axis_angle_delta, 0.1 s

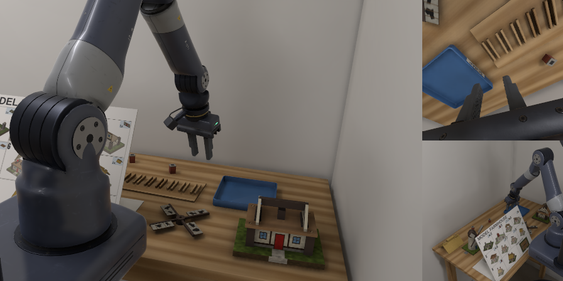R 525 -73 942, 29 -6 -95, 21 98 0, 36. Base. Camera -396 -392 1305, 90 29 -32, 32 -94 6

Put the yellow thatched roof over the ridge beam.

position: 1.7 3.9 -0.1; rotation: 0.05 -0.01 1.00 9.5
base: 0.0 0.0 0.0
